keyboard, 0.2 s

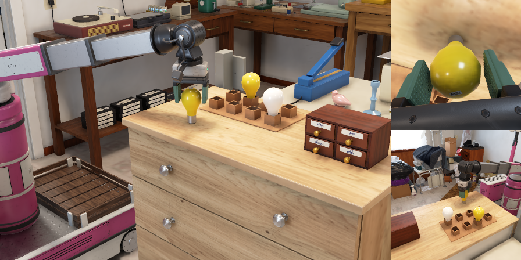R -25 494 1456, -1 100 0, -99 -1 17, 68. Camera 574, -1 38 93, 100 3 0

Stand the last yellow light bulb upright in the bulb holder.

> f11 x4
